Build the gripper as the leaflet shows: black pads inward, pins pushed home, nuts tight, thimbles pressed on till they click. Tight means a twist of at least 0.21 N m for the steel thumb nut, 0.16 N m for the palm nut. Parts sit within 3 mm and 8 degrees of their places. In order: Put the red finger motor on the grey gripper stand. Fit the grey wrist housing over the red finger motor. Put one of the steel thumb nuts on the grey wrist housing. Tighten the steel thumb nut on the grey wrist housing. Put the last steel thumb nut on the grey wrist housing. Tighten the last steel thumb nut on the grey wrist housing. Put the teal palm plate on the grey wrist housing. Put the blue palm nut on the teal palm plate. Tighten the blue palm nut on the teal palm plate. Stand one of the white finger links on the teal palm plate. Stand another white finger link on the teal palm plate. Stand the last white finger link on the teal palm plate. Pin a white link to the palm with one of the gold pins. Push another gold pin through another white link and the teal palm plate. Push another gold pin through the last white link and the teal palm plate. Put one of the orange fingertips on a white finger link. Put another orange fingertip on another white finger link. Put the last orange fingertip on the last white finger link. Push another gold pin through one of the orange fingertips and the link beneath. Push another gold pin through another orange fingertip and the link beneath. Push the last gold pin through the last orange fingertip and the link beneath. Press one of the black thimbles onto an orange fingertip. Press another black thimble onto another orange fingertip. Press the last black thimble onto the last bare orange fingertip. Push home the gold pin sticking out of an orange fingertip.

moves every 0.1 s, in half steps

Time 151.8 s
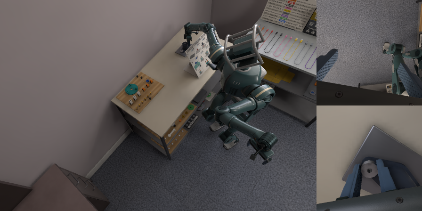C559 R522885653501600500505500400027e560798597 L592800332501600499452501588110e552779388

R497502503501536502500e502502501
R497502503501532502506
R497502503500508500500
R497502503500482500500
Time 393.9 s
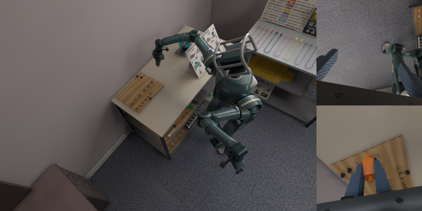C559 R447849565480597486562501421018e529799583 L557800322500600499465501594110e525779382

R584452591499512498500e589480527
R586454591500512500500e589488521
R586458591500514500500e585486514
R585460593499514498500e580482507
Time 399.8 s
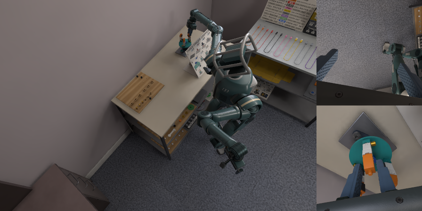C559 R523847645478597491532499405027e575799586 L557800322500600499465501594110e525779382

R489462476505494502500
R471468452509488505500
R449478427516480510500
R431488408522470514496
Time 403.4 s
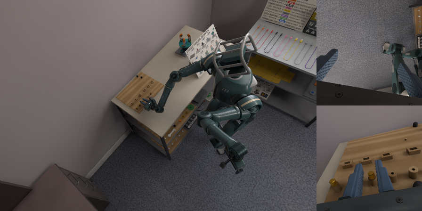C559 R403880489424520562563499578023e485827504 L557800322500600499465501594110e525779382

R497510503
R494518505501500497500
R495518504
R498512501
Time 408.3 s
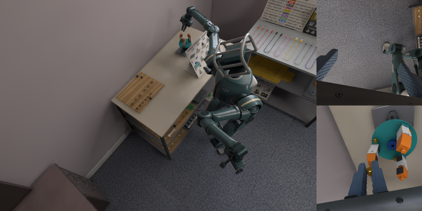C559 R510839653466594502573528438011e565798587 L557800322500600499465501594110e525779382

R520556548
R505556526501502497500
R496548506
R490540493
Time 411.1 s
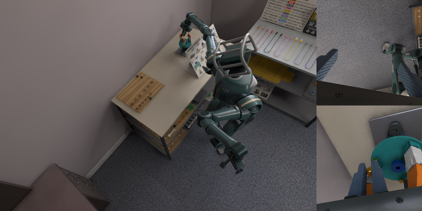C559 R509858656468595501572525436011e558806588 L557800322500600499465501594110e525779382

R491500491
R491500491
R494500492
R494500492
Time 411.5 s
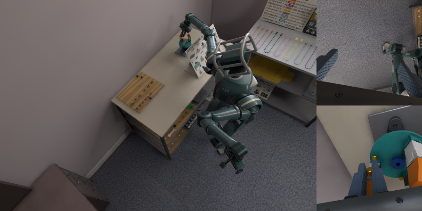C559 R507858654468595501572525436011e560806588 L557800322500600499465501594110e525779382

R493500490
R492500493
hold
hold
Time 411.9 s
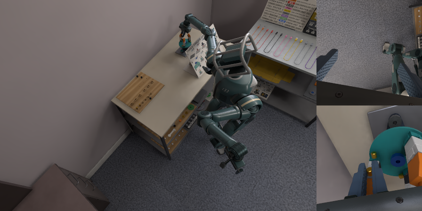C559 R506858653468595501572525436011e561806587 L557800322500600499465501594110e525779382

hold
R500500500500500500515
R500500500500500500509
hold
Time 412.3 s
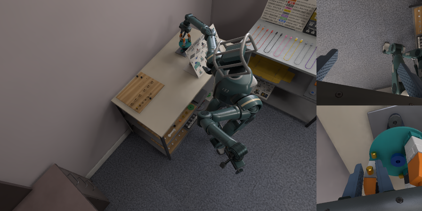C559 R506858653468595501572525436020e561806587 L557800322500600499465501594110e525779382

hold
hold
hold
R506484499
R511470499
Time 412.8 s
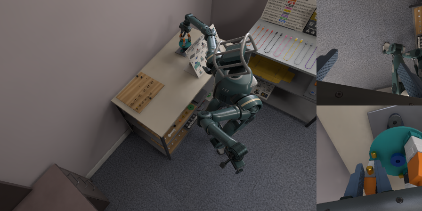C559 R506858653468595501572525436020e562806587 L557800322500600499465501594110e525779382

R514460498
R511458495
R509458491
R508456490
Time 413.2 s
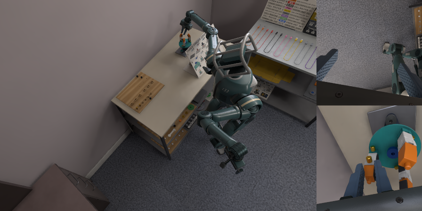C559 R509848652468595501572525436020e565803587 L557800322500600499465501594110e525779382

R509454485
R503452477500500500503
R497446460
R488442440500498500500e539480493
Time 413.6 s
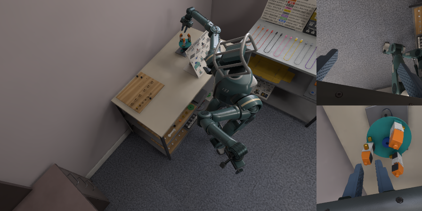C559 R510839648468595502572525436023e571800587 L557800322500600499465501594110e525779382

R471446417503496501500e542482492
R455458397504492505500
R443474390510484508500
R438488390517476512500
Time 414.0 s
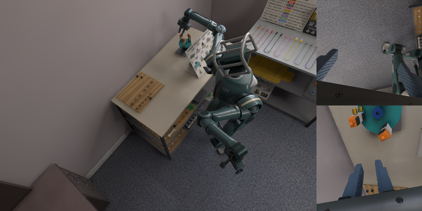C559 R501828627465594504575531442023e579798585 L557800322500600499465501594110e525779382

R434498389520472515500
R431506393523470516500
R429512394525468515500
R427514393526468514500
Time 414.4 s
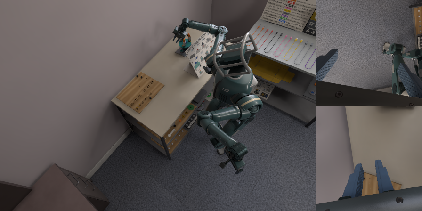C559 R486829604454588512581547466023e582800584 L557800322500600499465501594110e525779382

R427518395526468514500e477508506
R428522396528470513500e462504513
R428526396530472513500e449498514
R426526397529472511500e434492515
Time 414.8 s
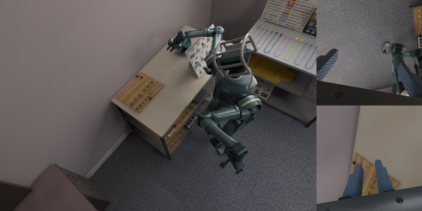C559 R471833582443580518581558495023e574800586 L557800322501600499465501594110e525779382

R428528401531474510500e418492513
R428532401531476510500e403492509
R427532399532476512500e389498503
R428534401533476509500
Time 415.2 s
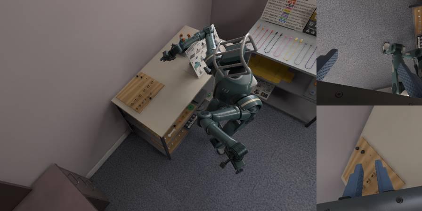C559 R455840561434571525575562524023e554799588 L557800322500600499465501594110e525779382

R429534403535478508500
R430536405535478508500
R429538403536480507500
R430538405536480507500
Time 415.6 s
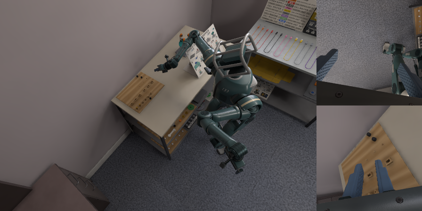C559 R440848540426560530565556551023e526801581 L557800322500600499465501594110e525779382

R429540403538482507500
R430540405538482507500e386528414
R430542405538484507500e398530406
R429540407540484506500e411536398
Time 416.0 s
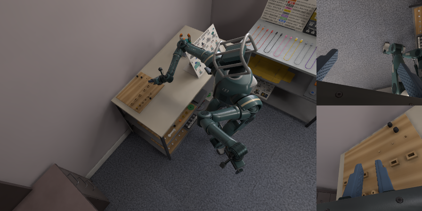C559 R424856520419547535555541573023e501808564 L557800322500600499465501594110e525779382

R431546406542486505500e424540392
R431546408542486505500e432536381
R431550408542488505500e445536376
R431548411541490503500
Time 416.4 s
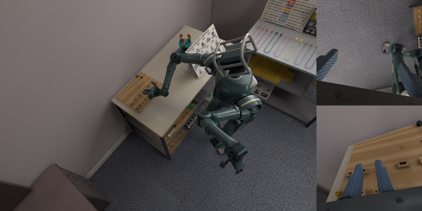C559 R411865502414534538547521586023e487816538 L557800322501600499465501594110e525779382

R437552416537492503500
R443550425528494503500
R458546447518496501500
R474534468
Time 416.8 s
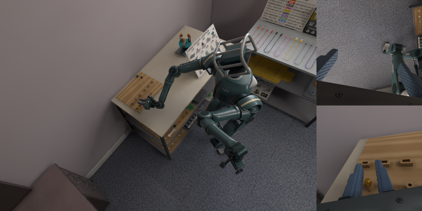C559 R397877484411522541541499591023e484826513 L557800321501600499465501594110e525779382

R488520488502500499500
hold
hold
hold
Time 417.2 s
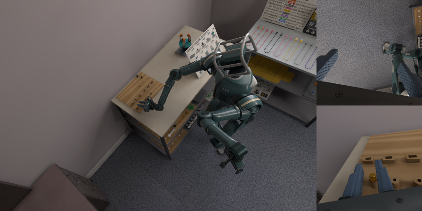C559 R396879482411521541541498591023e485828509 L557800322500600499465501594110e525779382

hold
hold
R499510503
R501520502
R501522502
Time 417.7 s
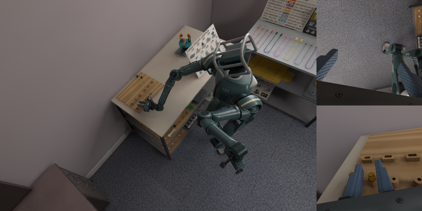C559 R396881482411521541541498591023e485829508 L557800322500600499465501594110e525779382

R501516502
R501508502
hold
hold
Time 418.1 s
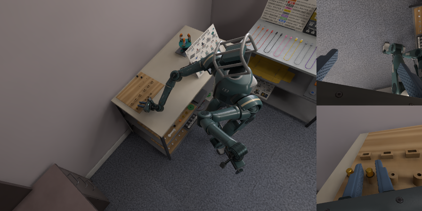C559 R396883483411521541541498591023e486830507 L557800322500600499465501594110e525779382

R499500498500500500484
hold
hold
hold
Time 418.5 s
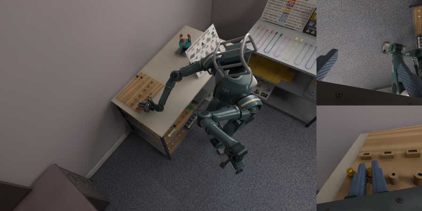C559 R396883482411521541541498591011e486830507 L557800322500600499465501594110e525779382

hold
hold
R500484500
R501468502
R507454510497500499500
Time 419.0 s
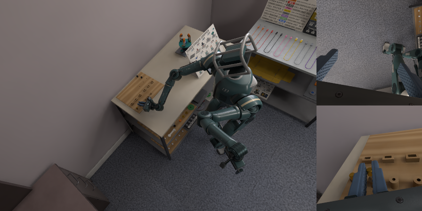C559 R396880482411521541541498591011e485828509 L557800322500600499465501594110e525779382

R516448521491502500500
R533442544475508503500e493454585
R552440566458516504500e504454608
R560446578444522503500e518464617
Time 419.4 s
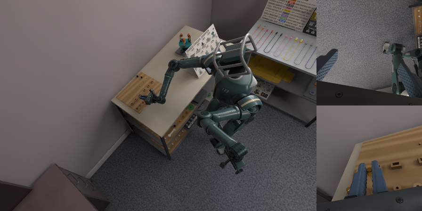C559 R403869491413528541546514588011e484820526 L557800321501600499465501594110e525779382

R559454576440526503500e528470608
R561462575440528503500
R561466575441530505500
R563466579441534505500
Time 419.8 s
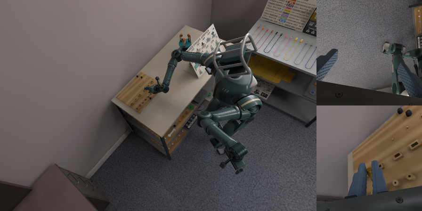C559 R416860506420543542560550563011e491814548 L557800321501600499465501594110e525779382

R565468580443538504500
R567470579444540503500
R568472581446540503500
R569472583448542502500
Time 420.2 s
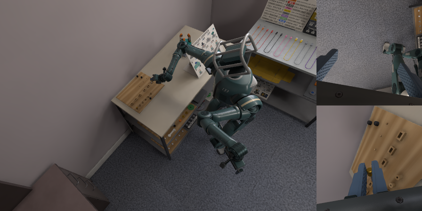C559 R432852525431560541570570514011e503810565 L557800322500600499465501594110e525779382

R570474585449546504500
R570474585451550503500
R571476584455550503500
R572476586457552502500
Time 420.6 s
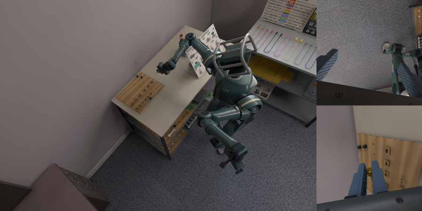C559 R447846543444572541563569465011e521803579 L557800322500600499465501594110e525779382

R572478586459554501500
R572478586460556503500e597472535
R572478586463556501500e595482525
R572480586466558502500
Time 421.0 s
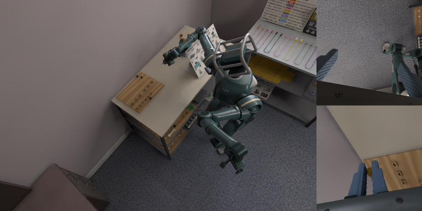C559 R463841561459582539539554426011e541797586 L557800322500600499465501594110e525779382

R572482586470560501500
R572482586471560500500
R574484585474562501500
R574486585478562501500e569502497
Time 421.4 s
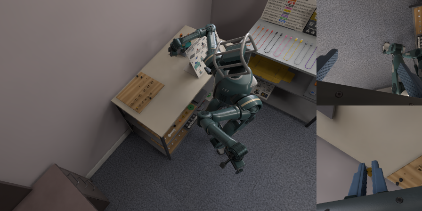C559 R479838579474590536499537407011e560794588 L557800322500600499465501594110e525779382

R571488584482562499500e557508496
R572490586484564499500
R574492585484566499500
R573494583488566499500
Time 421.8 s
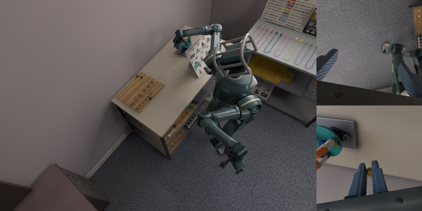C559 R493836594489594534461527412011e572795586 L557800322500600499465501594110e525779382

R571496582492566497500
R571502582494566496500e522500494
R572506581497564497500
R575514587501562497500
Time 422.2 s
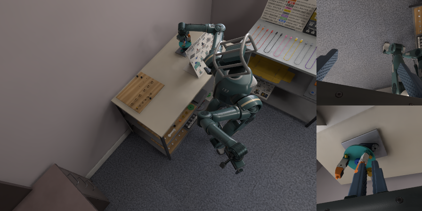C559 R510836614508595529421524444011e578794585 L557800322500600499465501594110e525779382

R577524590503558497500
R573540587503542497500
R564554576503526497500
R545558554504512498500e512518497
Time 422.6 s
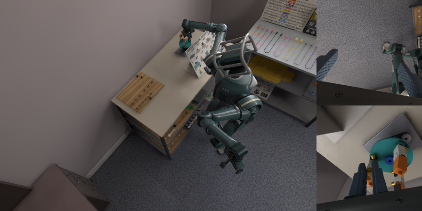C559 R525845631519594527409527469011e582794584 L557800322500600499465501594110e525779382

R523554531e510520498
R508546514e504520500
R503536507e501512502
R501522502e499506498
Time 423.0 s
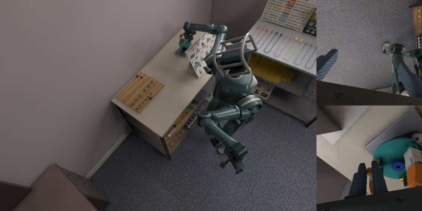C559 R528854634519594528409528469011e583798583 L557800322500600499465501594110e525779382

hold
R499500498
hold
R500502500
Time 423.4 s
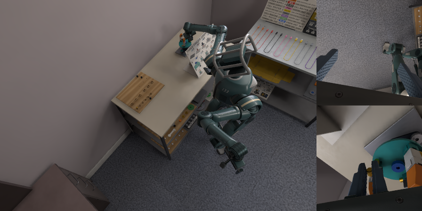C559 R528855634519594528409527469011e583798583 L557800322500600499465501594110e525779382

R498504501
R497508503
R497510503500502500500
R497510503
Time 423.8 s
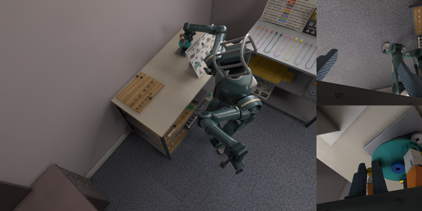C559 R527856635519594528409527470011e582799584 L557800322500600499465501594110e525780382

hold
hold
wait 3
R502502499
hold
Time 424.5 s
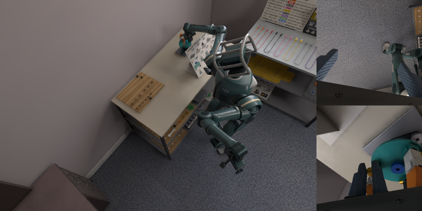C559 R527857635519594528409527470011e582799584 L557800322500600499465501594110e525780382

hold
hold
R499500503
R499500507
R498500510
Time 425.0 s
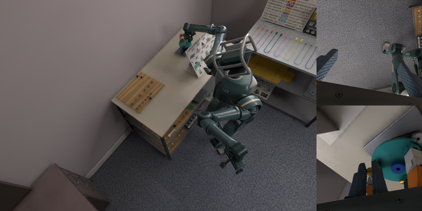C559 R527857636519594528409527470011e581799584 L557800322500600499465501594110e525780382

R496500511
R496500511
R496500511
R496500511
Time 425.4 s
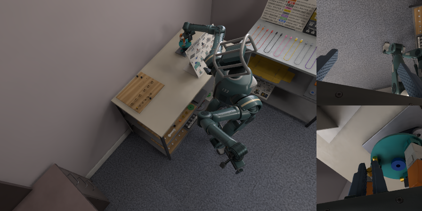C559 R526857638519594528409527470011e580799584 L557800322500600499465501594110e525780382

R496500511
R497500512
R496500511
hold
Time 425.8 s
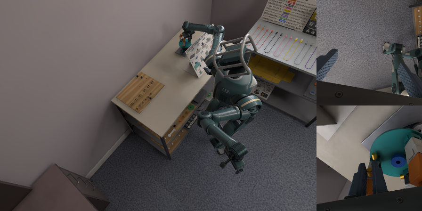C559 R526857640519594528409527470011e578799585 L557800322500600499465501594110e525780382

hold
hold
hold
hold
R500500500500500500515
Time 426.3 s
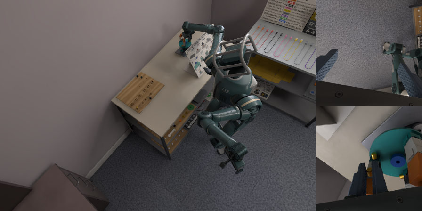C559 R526857640519594528409527470011e578799585 L557800322500600499465501594110e525780382

R500500500500500500509
hold
hold
hold
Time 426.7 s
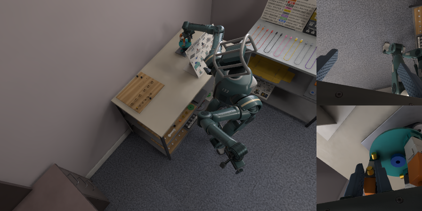C559 R526857640519594528409527470020e578799585 L557800322500600499465501594110e525780382

hold
R497484493
R492464486
R485442476
